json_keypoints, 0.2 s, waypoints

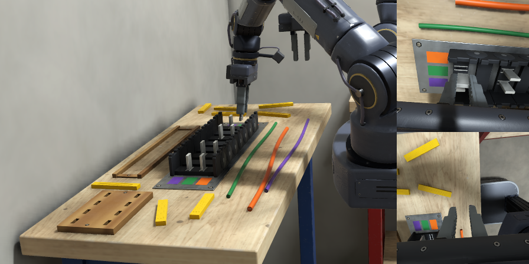R 297 -361 172, 0 0 -100, -100 2 0, 20. L 433 -184 64, 12 5 -99, 1 100 5, 19. Base. Camera 42 1360 421, 31 -92 -25, -95 -30 -8
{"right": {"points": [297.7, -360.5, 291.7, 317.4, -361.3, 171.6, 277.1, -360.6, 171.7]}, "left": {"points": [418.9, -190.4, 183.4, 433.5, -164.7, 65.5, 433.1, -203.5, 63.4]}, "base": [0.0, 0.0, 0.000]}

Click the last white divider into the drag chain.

{"right": {"points": [297.7, -360.4, 291.6, 317.4, -361.3, 171.6, 277.2, -360.7, 171.7]}, "left": {"points": [418.0, -190.7, 177.6, 432.4, -174.3, 59.2, 432.2, -194.3, 58.1]}, "base": [-0.2, 0.2, 0.000]}
